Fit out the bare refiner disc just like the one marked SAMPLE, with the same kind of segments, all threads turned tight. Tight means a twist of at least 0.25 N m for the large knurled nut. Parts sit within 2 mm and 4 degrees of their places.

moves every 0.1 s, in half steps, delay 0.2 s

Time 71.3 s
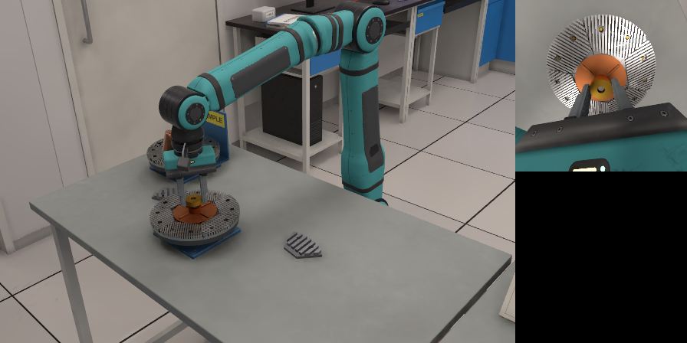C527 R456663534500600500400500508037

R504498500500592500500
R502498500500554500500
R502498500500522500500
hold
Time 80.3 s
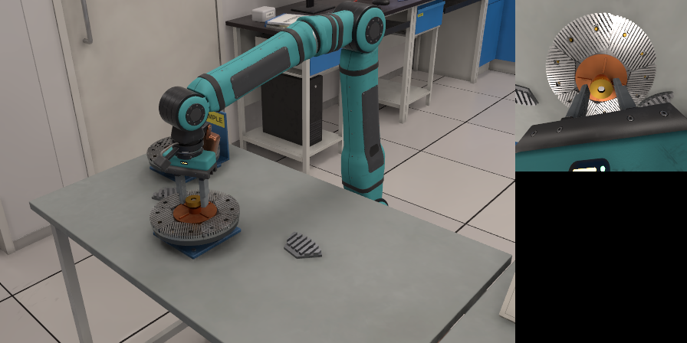C527 R456664534500600500400500506044

R502498502500368500500
R502498502500370500500
R502498500498370500500
R502496500498368500500
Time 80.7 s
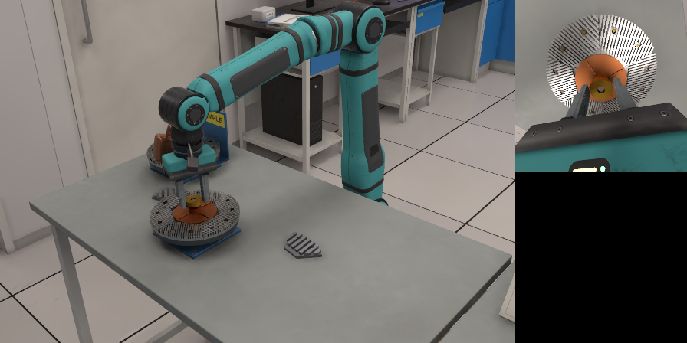C527 R456664534500600501428501430044

R502498500500368500500
R502498502500368502500
R502498502500368500500
R502496502500368500500
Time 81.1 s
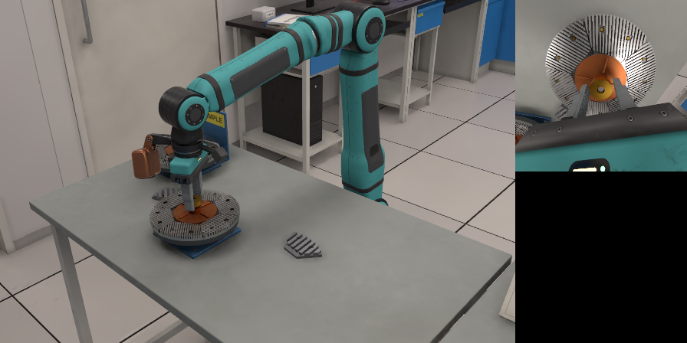C527 R456664534500600501493501400044

R502496500500368500500
R502498500500370500500
R502498502500370500500
R502498502500368498500
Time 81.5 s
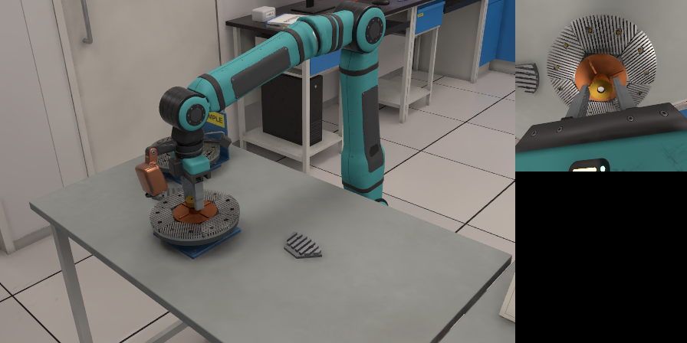C527 R456664534500600500577501436044

R502498502500368498500
R502498500500368498500
R502498500500370500500
R502496500500368500500
